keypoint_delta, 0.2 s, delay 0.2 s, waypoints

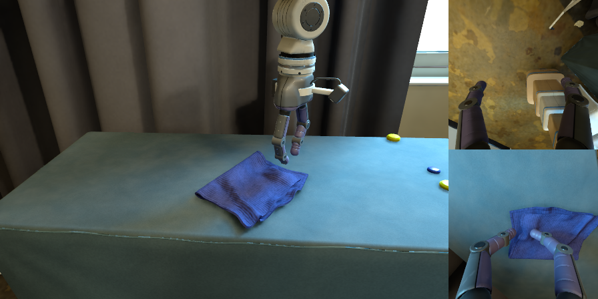R 116 264 526, 0 100 0, -62 0 -79, 24, tips 0 -20 146, 0 20 146. L -845 97 195, 0 100 0, 78 0 63, 126, tips 0 75 146, 0 -74 147. Camera 320, -1 44 90, 100 3 0

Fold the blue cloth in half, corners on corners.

R504526497497501497494498489t500500500i500501500 L500500500500500500500500500
